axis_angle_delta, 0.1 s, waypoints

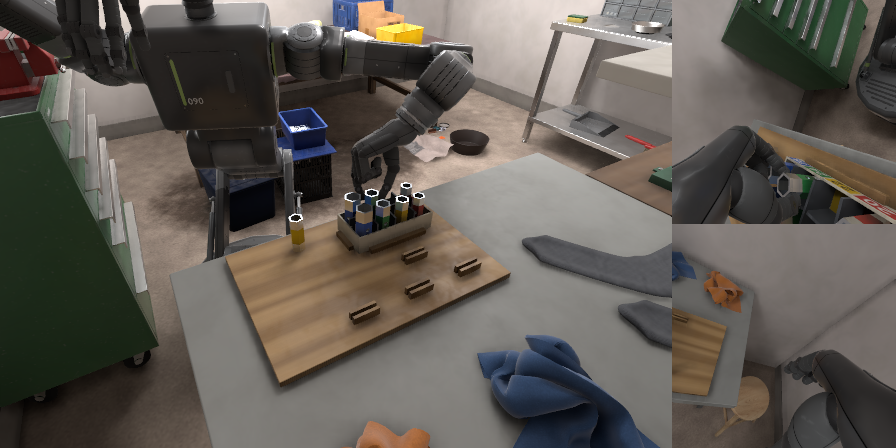R 437 -15 337, 0 0 -100, 100 0 0, 96, tips 15 -12 123, 21 106 124, 4 106 125, -13 107 122, -28 104 102. L 439 329 85, 30 -8 -95, 18 98 -2, 10, tips 15 -29 124, 15 -63 126, 7 -45 63, -10 -42 56, -22 -42 51. Camera 1013 225 467, -79 5 -61, 8 100 -2

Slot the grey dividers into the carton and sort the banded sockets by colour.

right position: 0.0 0.0 0.0; rotation: 0.81 -0.57 -0.11 0.1
left position: 0.0 0.0 0.0; gripper: 0.0; thumb: 0.1 -1.1 -0.3; index: 0.2 1.0 -0.3; middle: 0.0 0.1 0.0; ring: 0.0 0.1 0.1; little: 0.1 0.0 0.0
